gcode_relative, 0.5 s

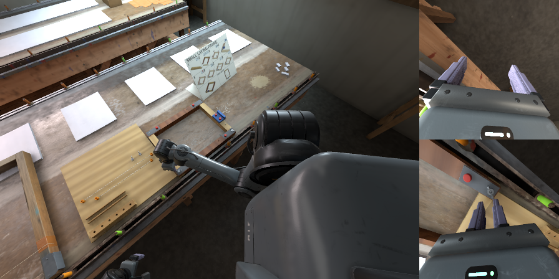R 387 -326 866, 0 0 -100, 0 100 0, 20. L 462 128 783, 0 0 -100, 0 100 0, 94. Base. Head -83 60. Camera 168 -66 1653, 6 -49 -87, -99 -12 0

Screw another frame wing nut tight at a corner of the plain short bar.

T1 G91 G1 X118.4 Y-38.3 Z12.0 A0.1 B0.3 C-23.3 S20.3
